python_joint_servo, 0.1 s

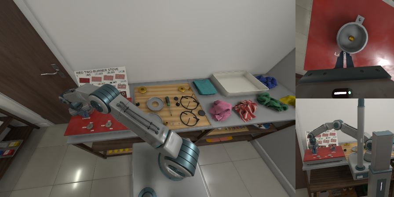R joints -54 62 10 58 -9 61 33, 411 577 91, -1 1 -100, 49 -87 -1, 8. Torso joints 552. Base. Camera -1 143 758, 63 -6 -78, -9 -100 0
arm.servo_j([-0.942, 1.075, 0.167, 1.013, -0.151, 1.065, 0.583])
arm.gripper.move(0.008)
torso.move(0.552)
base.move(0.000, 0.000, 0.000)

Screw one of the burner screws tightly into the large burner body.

arm.servo_j([-0.996, 1.079, 0.063, 0.994, -0.050, 1.072, 1.016])
arm.gripper.move(0.000)
